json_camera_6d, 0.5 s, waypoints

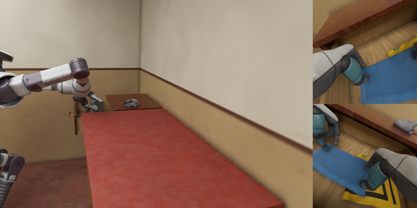R -568 127 2192, -12 90 41, 94 -2 33, 25, tips 21 27 153, 22 89 155, 9 54 93. L -572 73 2388, -7 100 5, -94 -5 -34, 17, tips 21 -32 153, 23 -85 155, 8 -54 93. Base. Camera 1379, 4 -96 -26
{"right": {"position": [-0.568, 0.127, 2.192], "rotation": [-0.311, -0.426, 0.850, 0.942, -0.022, 0.334], "gripper": 0.025, "thumb": [0.021, 0.027, 0.153], "index": [0.022, 0.089, 0.155], "middle": [0.009, 0.054, 0.093]}, "left": {"position": [-0.572, 0.073, 2.388], "rotation": [0.340, 0.074, -0.938, -0.938, -0.046, -0.344], "gripper": 0.017, "thumb": [0.021, -0.032, 0.153], "index": [0.023, -0.085, 0.155], "middle": [0.008, -0.054, 0.093]}, "base": [0.000, 0.000, 0.000]}

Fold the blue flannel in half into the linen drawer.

{"right": {"position": [-0.567, 0.136, 2.194], "rotation": [-0.316, -0.426, 0.848, 0.941, -0.023, 0.339], "gripper": 0.025, "thumb": [0.021, 0.026, 0.153], "index": [0.022, 0.089, 0.155], "middle": [0.008, 0.054, 0.093]}, "left": {"position": [-0.572, 0.073, 2.388], "rotation": [0.340, 0.074, -0.938, -0.938, -0.046, -0.344], "gripper": 0.017, "thumb": [0.021, -0.032, 0.153], "index": [0.022, -0.084, 0.155], "middle": [0.008, -0.054, 0.093]}, "base": [0.000, 0.000, 0.000]}
